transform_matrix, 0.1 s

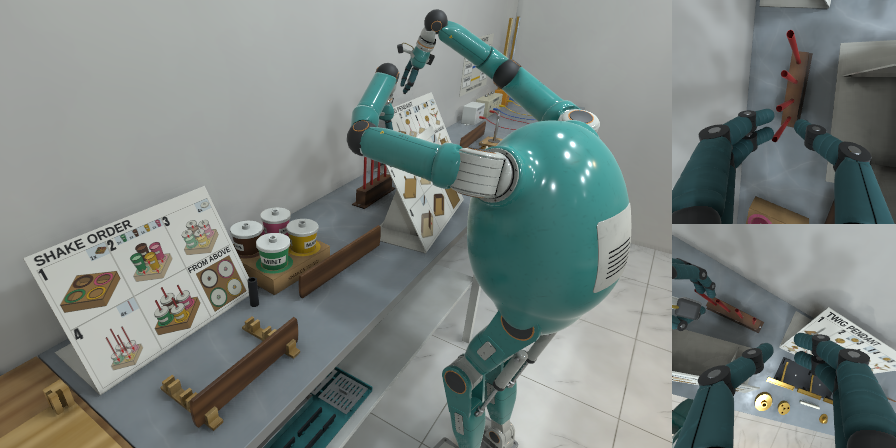R 595 -113 393, 43 3 -90, 66 -69 29, 22, tips 0 -21 146, 12 19 146, -12 19 146. L 575 42 239, 27 -11 -96, -91 -34 -22, 22, tips 0 20 145, 12 -19 146, -12 -19 146. Base. Camera -508 1096 722, 68 -55 -48, -63 -78 0
right matrix: 0.620 0.660 0.425 0.595 0.720 -0.694 0.027 -0.113 0.312 0.289 -0.905 0.393; gripper: 0.022; thumb: 0.000 -0.021 0.146; index: 0.012 0.019 0.146; middle: -0.012 0.019 0.146
left matrix: 0.307 -0.914 0.267 0.575 -0.933 -0.344 -0.106 0.042 0.189 -0.216 -0.958 0.239; gripper: 0.022; thumb: 0.000 0.020 0.145; index: 0.012 -0.019 0.146; middle: -0.012 -0.019 0.146
base: 0.000 0.000 0.000

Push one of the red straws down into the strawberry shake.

right index: 0.012 0.018 0.146; middle: -0.012 0.018 0.146
left matrix: 0.309 -0.912 0.268 0.578 -0.932 -0.347 -0.106 0.041 0.190 -0.217 -0.957 0.236
